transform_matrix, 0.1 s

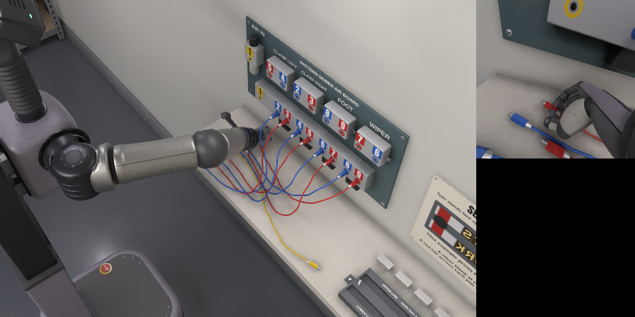R 620 -70 8, 15 51 -85, 96 -28 -1, 1, tips 15 29 90, 15 47 92, 5 38 53, -8 35 48. Base. Camera -62 -953 1269, 36 52 -77, 80 -60 -4
matrix: 0.242 0.959 0.145 0.620 0.813 -0.283 0.509 -0.070 0.530 -0.005 -0.848 0.008; gripper: 0.001; thumb: 0.015 0.029 0.090; index: 0.015 0.047 0.092; middle: 0.005 0.038 0.053; ring: -0.008 0.035 0.048
base: 0.000 0.000 0.000

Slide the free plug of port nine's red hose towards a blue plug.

matrix: 0.149 0.985 0.086 0.623 0.835 -0.172 0.523 -0.049 0.530 -0.006 -0.848 0.004; gripper: 0.000; thumb: 0.016 0.038 0.085; index: 0.018 0.037 0.086; middle: 0.006 0.038 0.052
